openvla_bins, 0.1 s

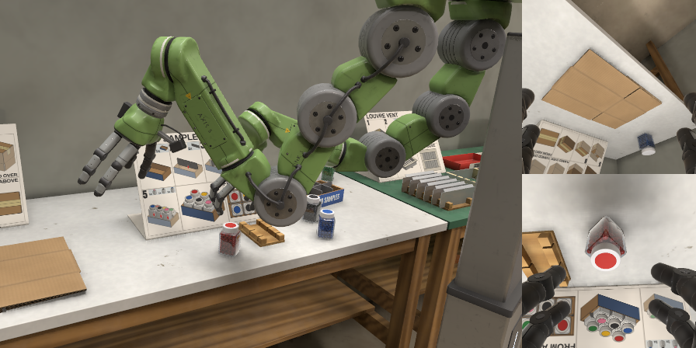R -68 76 1212, -25 76 60, -87 9 -48, 74, tips 18 -45 147, 18 45 146, -18 45 146, -18 -45 146. L -277 2 901, -52 80 31, -27 20 -94, 126, tips 18 74 147, 18 -74 147, -18 -74 147, -18 74 147. Base. Camera 594, 7 -95 -30

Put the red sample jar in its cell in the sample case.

127 129 130 128 128 128 147 128 129 128 128 126 128 128 126 128 128 130 128 128 128 128 128 128 128 255 128 128 128 128 128 128 128 128 128 128 128 128 128 128 128
